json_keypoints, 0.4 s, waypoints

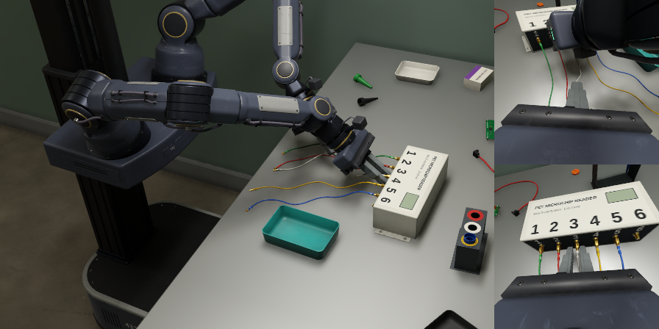R 729 -1 34, 75 6 -66, 1 -100 -8, 12. L 578 38 43, 71 -40 -58, -49 -87 1, 0. Camera 1183 -1252 1179, -43 64 -63, 87 48 -10
{"right": {"points": [639.0, -8.3, 112.2, 729.2, 15.1, 34.8, 729.6, -17.2, 32.3]}, "left": {"points": [492.8, 85.9, 112.3, 573.3, 29.2, 43.0, 583.0, 46.6, 42.8]}}

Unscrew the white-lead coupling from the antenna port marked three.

{"right": {"points": [640.4, -17.1, 107.0, 731.4, 6.5, 30.8, 732.0, -24.9, 28.3]}, "left": {"points": [492.0, 87.3, 113.0, 572.5, 30.7, 43.7, 582.2, 48.1, 43.5]}}
